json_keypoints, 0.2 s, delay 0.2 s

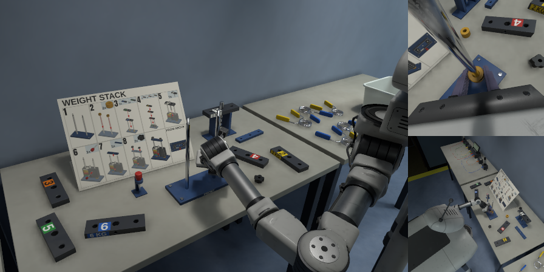R 665 124 62, 42 -57 -71, -81 -59 -1, 32. Base. Camera 155 801 652, 56 -67 -49, -75 -66 4
{"arm": {"points": [614.7, 191.7, 146.5, 686.3, 138.9, 61.8, 643.8, 108.2, 61.3]}, "base": [0.0, 0.0, 0.000]}

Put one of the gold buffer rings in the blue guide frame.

{"arm": {"points": [614.8, 192.4, 105.7, 673.3, 130.4, 20.6, 656.9, 118.6, 20.4]}}
